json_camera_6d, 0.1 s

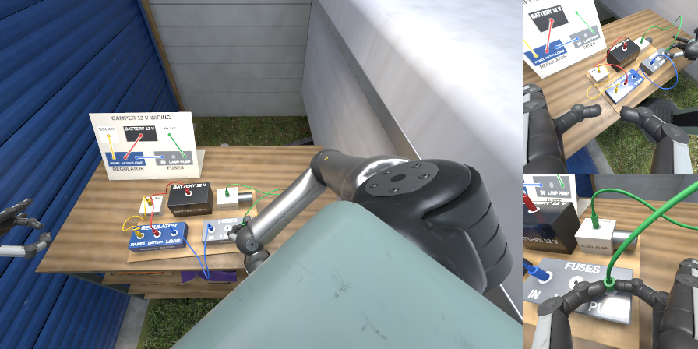R -65 181 776, -26 -28 92, 95 -26 19, 9, tips 0 -15 128, 23 99 133, 0 11 131, -23 104 128. L -536 139 527, 43 -3 90, 79 49 -36, 24, tips 0 22 129, 23 -99 133, 0 -20 131, -23 -103 129. Base. Head -41 52. Camera 803, 0 -61 -79
{"right": {"position": [-0.065, 0.181, 0.776], "rotation": [-0.181, -0.925, -0.335, 0.947, -0.255, 0.193], "gripper": 0.009, "thumb": [0.000, -0.015, 0.128], "index": [0.023, 0.099, 0.133], "middle": [0.000, 0.011, 0.131], "ring": [-0.023, 0.104, 0.128]}, "left": {"position": [-0.536, 0.139, 0.527], "rotation": [0.431, -0.870, -0.238, 0.793, 0.491, -0.360], "gripper": 0.024, "thumb": [0.000, 0.022, 0.129], "index": [0.023, -0.099, 0.133], "middle": [0.000, -0.020, 0.131], "ring": [-0.023, -0.103, 0.129]}, "base": [0.000, 0.000, 0.000], "head": [-0.724, 0.908]}

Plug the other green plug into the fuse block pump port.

{"right": {"position": [-0.065, 0.187, 0.783], "rotation": [-0.182, -0.926, -0.331, 0.947, -0.255, 0.193], "gripper": 0.000, "thumb": [0.000, -0.001, 0.120], "index": [0.023, 0.102, 0.129], "middle": [0.000, -0.011, 0.115], "ring": [-0.023, 0.103, 0.128]}, "left": {"position": [-0.536, 0.139, 0.527], "rotation": [0.431, -0.871, -0.237, 0.793, 0.491, -0.360], "gripper": 0.024, "thumb": [0.000, 0.021, 0.129], "index": [0.023, -0.103, 0.129], "middle": [0.000, -0.020, 0.131], "ring": [-0.023, -0.103, 0.129]}, "base": [0.000, 0.000, 0.000], "head": [-0.724, 0.908]}
